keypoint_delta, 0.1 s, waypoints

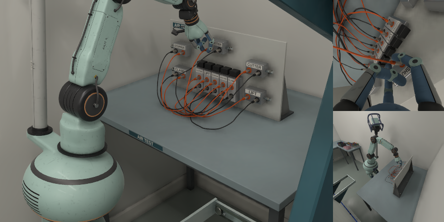R 136 522 1684, 32 90 30, 65 -44 62, 26, tips 0 28 102, 15 8 146, -15 9 147. Base. Camera 778, -2 43 90, 100 4 0

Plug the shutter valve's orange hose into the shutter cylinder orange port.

R499500498502499501496504495i500500500m500499500 B500500500
